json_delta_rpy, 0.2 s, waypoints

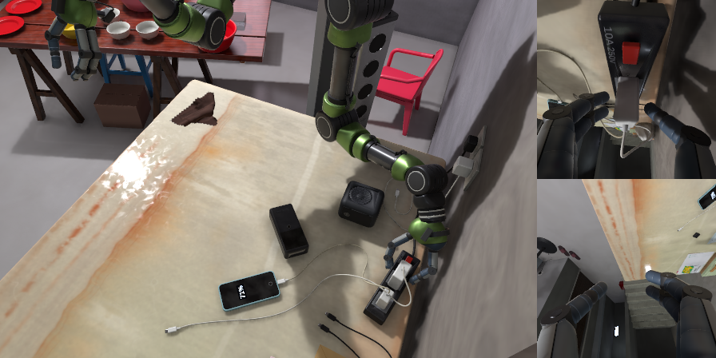R 717 106 1272, 48 25 -84, -48 87 -2, 52, tips 0 -35 145, 12 34 146, -12 34 147. L 185 681 851, 63 22 -74, -34 94 -1, 48, tips 0 33 145, 12 -31 146, -12 -32 146. Base. Camera 693 884 1752, -31 -54 -78, -87 49 1

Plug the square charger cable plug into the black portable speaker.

{"right": {"position": {"x": -0.2, "y": -0.2, "z": 0.0}, "thumb": {"thumb_x": 0.0, "thumb_y": 0.3, "thumb_z": 0.2}, "index": {"index_x": 0.0, "index_y": 0.3, "index_z": 0.0}, "middle": {"middle_x": 0.0, "middle_y": 0.7, "middle_z": -0.8}}, "left": {"position": {"x": -13.9, "y": -11.1, "z": 31.0}, "thumb": {"thumb_x": 0.0, "thumb_y": 0.6, "thumb_z": -0.5}, "index": {"index_x": 0.0, "index_y": -0.1, "index_z": -0.1}, "middle": {"middle_x": 0.0, "middle_y": -0.1, "middle_z": -0.1}}}
